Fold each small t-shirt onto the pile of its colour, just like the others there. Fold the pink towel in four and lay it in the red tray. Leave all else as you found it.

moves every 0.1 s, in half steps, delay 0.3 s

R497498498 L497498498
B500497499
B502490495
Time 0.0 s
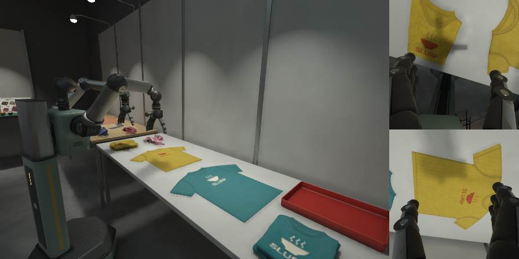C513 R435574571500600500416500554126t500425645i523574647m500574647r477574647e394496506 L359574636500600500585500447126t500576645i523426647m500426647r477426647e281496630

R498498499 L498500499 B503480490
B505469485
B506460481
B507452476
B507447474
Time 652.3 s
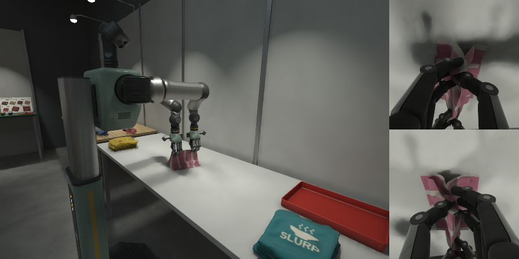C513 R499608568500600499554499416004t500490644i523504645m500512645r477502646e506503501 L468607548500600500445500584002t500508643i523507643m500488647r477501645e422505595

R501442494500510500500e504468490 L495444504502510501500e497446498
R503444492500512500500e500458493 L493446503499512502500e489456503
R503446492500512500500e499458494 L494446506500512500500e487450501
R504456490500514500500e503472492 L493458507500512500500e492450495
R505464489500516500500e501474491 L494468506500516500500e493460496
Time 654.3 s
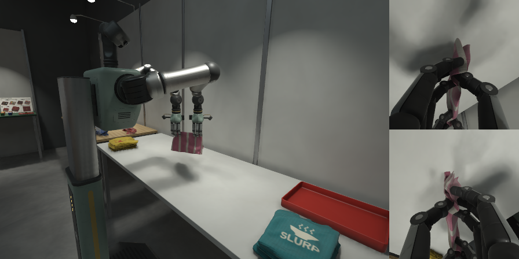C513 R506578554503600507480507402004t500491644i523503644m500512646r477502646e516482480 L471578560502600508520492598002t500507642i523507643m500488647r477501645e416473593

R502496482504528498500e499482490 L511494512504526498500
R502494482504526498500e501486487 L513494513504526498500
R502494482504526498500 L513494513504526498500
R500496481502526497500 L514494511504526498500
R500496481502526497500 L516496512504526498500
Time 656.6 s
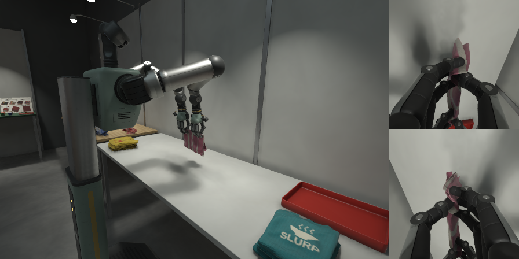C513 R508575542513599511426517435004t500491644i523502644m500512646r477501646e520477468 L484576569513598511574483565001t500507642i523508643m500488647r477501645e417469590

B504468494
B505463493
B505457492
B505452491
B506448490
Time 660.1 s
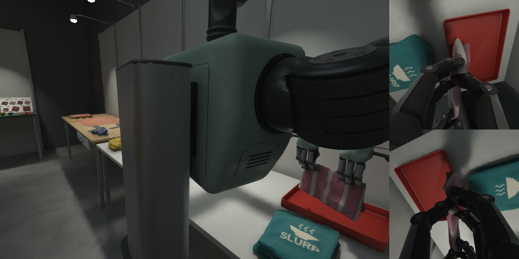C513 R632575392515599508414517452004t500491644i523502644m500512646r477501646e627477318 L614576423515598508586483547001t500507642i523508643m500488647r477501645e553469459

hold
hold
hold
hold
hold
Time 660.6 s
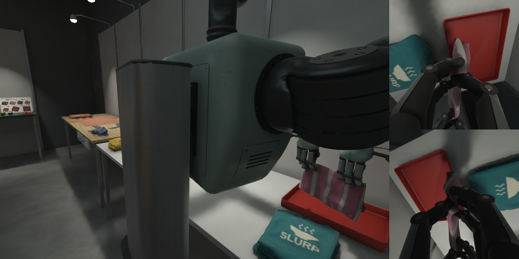C513 R632575392515599508414517452003t500491644i523502644m500512646r477501646e627477318 L614576423515599508587483547001t500507642i523508643m500488647r477502645e553469459

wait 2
R503498502 L502498504
R511498509501498498500 L509498508501498498500
R518500516501496498500 L515500514501496498500
R525500520502496497500 L520502517502496497500
R527500521502496497500 L522502518502496497500
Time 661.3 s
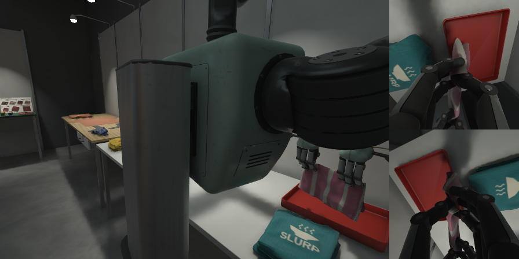C513 R633575393515599508414517452003t500491644i523502644m500512646r477501646e627477318 L615575424515598509586483547001t500507642i523508643m500488647r477501645e553469459

R527500521502496497500 L522500518502496497500
R524502522502496497500 L522500518502496497500
R524502522504496498500 L522502518502496497500
R525502520504496498500 L522502518501494498500
R525502520502496497500 L522502518501494498500
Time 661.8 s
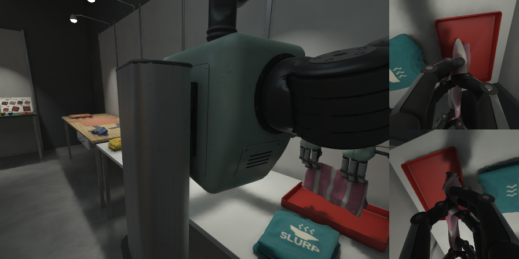C513 R641576399517598510417520449003t500491644i523502644m500513646r477501646e627479322 L622576429517598511584479551001t500507642i523508643m500488647r477502644e554471458

R525504520502496497500r500490495 L522504518502496497500
R525504520502496497500 L520504517502496497500
R525504520502496497500 L520504517502496497500
R524504522502496497500 L522504518502496497500
R522504521502496497500 L521504520502496497500
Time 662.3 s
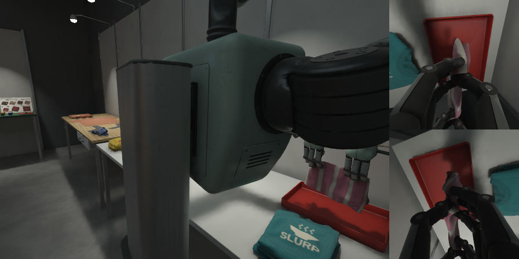C513 R648578405519597513419523446003t500492644i523502644m500513646r477500645e626481326 L628578434519597513581477554001t500507642i523508643m500488647r477502644e556473456

R523504519502496497500 L519506519502496497500
R523506519502496497500e495506523 L520506517502496497500
R523506519504496498500 L520504517502494497500
R523506519504496498500 L520504517e510510487
R523506519502496497500 L518506516499496497500e512512489
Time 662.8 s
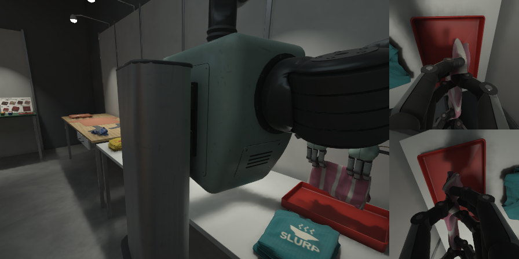C513 R655579411521597515422526443003t500492644i523502644m500513646r477499645e626482331 L635580439520597516578474556001t500506642i523508643m500488647r477502644e558476455

R523506519 L520508517502496497500
R524506522502498497500 L519508519502496497500
R524510522502496497500 L521508520502498497500
R525512520502496497500 L522510518502498497500
R525512520 L522512518502496497500
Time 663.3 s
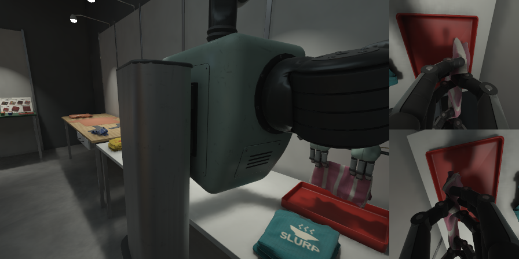C513 R662581416522596517424528441003t500492644i523501644m500513646r477499645e625485337 L640582443522596518576472559001t500506642i523508643m500488647r477502644e561479452

R527512521504498498500 L522514518
R524514522504496498500 L521514520502498497500e514540492
R523516519 L519516519502496497500
R521516520502498497500i500494498 L517516518502496497500
R518516516502498497500 L517516515502498497500t500484491
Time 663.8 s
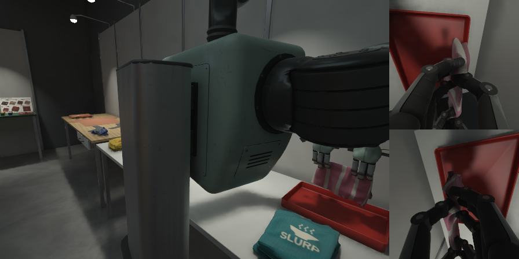C513 R669585422523595520427531439003t500492644i523501644m500513646r477499645e623490343 L647585449523595519574470560001t500506642i523508642m500488647r477503644e564486450

R509508508 L509510508
Rm500487495
hold
R497496498
hold
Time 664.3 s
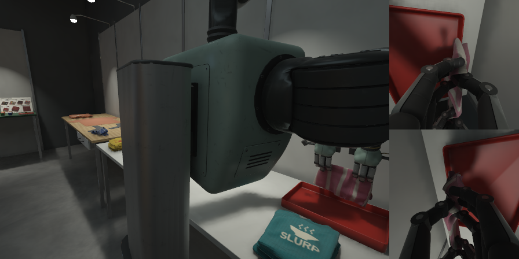C513 R675589427524595522428533438004t500492644i523501644m500513646r477498645e622494348 L652589453525595521572467562001t500506642i523508642m500487647r477503644e565490448

hold
L494498501
L494498501
hold
hold
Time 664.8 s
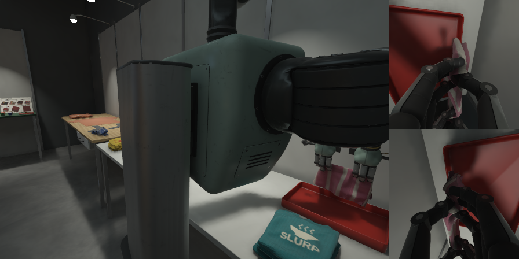C513 R674589427525594522428533438004t500492644i523501644m500513646r477498645e622494348 L652589453525594521572467561001t500506642i523508642m500487647r477503644e565490449

hold
hold
R505508503501498498500 L503508507501498498500
R511518509 L508518510501496498500
R513524510502498497500 L510526511501498498500
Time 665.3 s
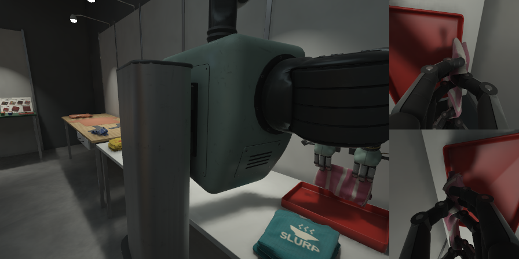C513 R674589427525594522428533438004t500492644i523501644m500513646r477498645e622494348 L651589453525594521572467561001t500506642i523508642m500487647r477503644e565490449

R511526509 L510526511
R507532507 L506530509502500497500e509546489
R507534504501500498500 L505534508e506548490
R504534505 L500536507
R500534500501500498500 L499534502501500498500
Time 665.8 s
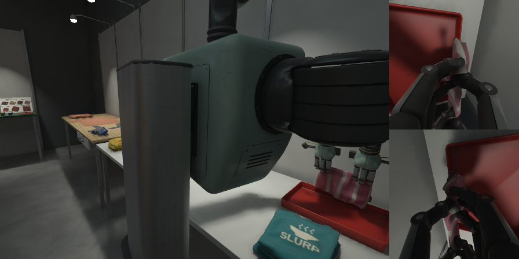C513 R678596429526594523430534438004t500492644i523501644m500513646r477498645e620500353 L655596455526594523571465562001t500506642i523508642m500487647r477503644e567498446

R498520496504500498500 L497520498
R485520486504500498500 L486520489504500498500
R478512479 L476512482
R470510472502500497500 L468510475502500497500
R468510473502500497500 L467512474502500497500
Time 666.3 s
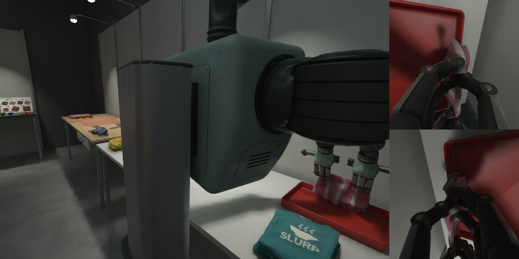C513 R678604430527593525431536438004t500492644i523501644m500513646r477498645e620506352 L655604456527593524570464562001t500506642i523508642m500487647r477503644e568504446

R469512474502500497500 L468514475e492516516
R473514476 L472514478501498498500e494520513
R474516477 L473514479e495514508
R474516477501500498500 L473516479501500498500
R474516477 L472516480
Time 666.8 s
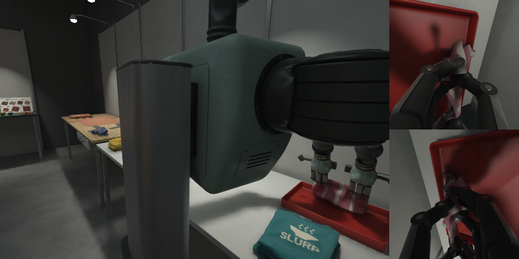C513 R670608423530592527432540439004t500492644i523501644m500513646r477498645e625504342 L647608449529592526569461561001t500506642i523508642m500487647r477503644e565504452

R476516478 L474516481
R476516478 L476516482501500498500
R478518479 L476520482
R478520482 L476522482
R478522482 L476522482
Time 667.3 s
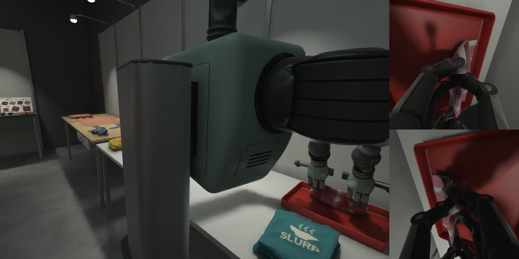C513 R664613417530591527432541439004t500492644i523501644m500513646r477498645e627505336 L641613444530591527568459561001t500506642i523508642m500487647r477503644e564506454

R478522482e504526479 L477522483
R481522481 L479522485
R481524481 L480524483499500502500
R482524484 L480524483
R480526483499500502500 L479524485499500502500
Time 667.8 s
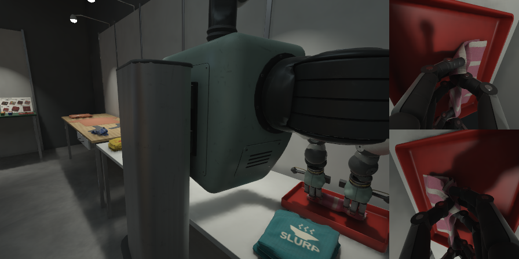C513 R659619413530591527432540439004t500492644i523501644m500513646r477498645e628510331 L636619439531591527568459561001t500506642i523508642m500487647r477503644e564510454

R484518488 L483520489
R489512491 L488514493
R494506494 L493506496
hold
L497498501
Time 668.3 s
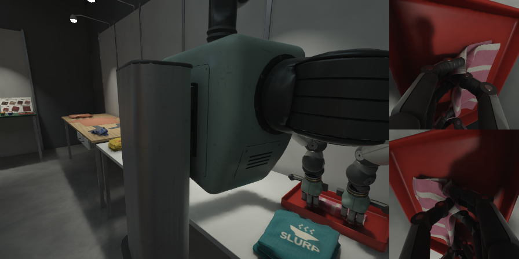C513 R655625409529592527432540439004t500492644i523501644m500513646r477498645e628513329 L632625435529592526569461561001t500506642i523508642m500487647r477503644e564513453

hold
R498498499499500502500r500492496 Lt500485492
R498498499498502503500t500510494i500502500m500493497r500501499 L497496501498500503500t500493496i500494502m500507497r500498500
R498496499495502504500t500493499i500515502m500505499r500514501 L494494501494498506500t500509501i500478504m500495499r500482502
R496494500493500507500t500481501i500518502m500513500r500526502 L493494500493498507500t500521503i500467504m500487500r500477502
R494492501492500509500t500478502i500523502m500515501r500524501 L494494499492500509500t500524503i500471502m500486500r500480501
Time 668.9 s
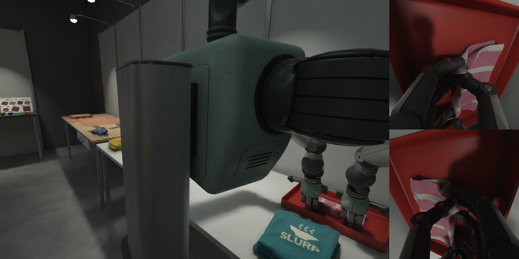C513 R655626409528592526431538439003t500492644i523501644m500513646r477499645e628513329 L631626435529592526569462561001t500506642i523508643m500487647r477502644e564514453

R494492501492500509500t500484502r500517501 L497492498493500507500t500517502i500482501r500483501
R496494500494500506500i500509500m500504500 L497492498494500506500t500508501m500495500
R496496500496500502500t500497500m500501500r500503500 Lt500503500m500499500
Ri500501500 Lr500498500
hold
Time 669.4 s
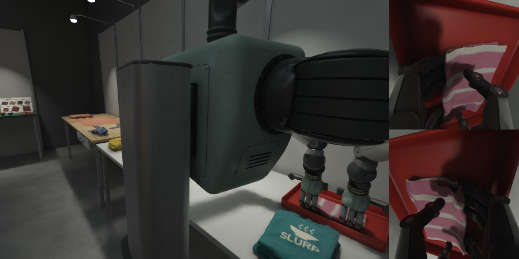C513 R654625408522596520428529437037t500472645i523526647m500527647r477526647e627512333 L631624435522596520571470564037t500528645i523474647m500473647r477475646e563513454

hold
hold
L497498501
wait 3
R493492496499500502500 L493494496499500502500
R489484491498500503500 L489486491495500504500
R489476488497500505500 L487478490494500506500
R489470488494498506500 L486472492494500506500
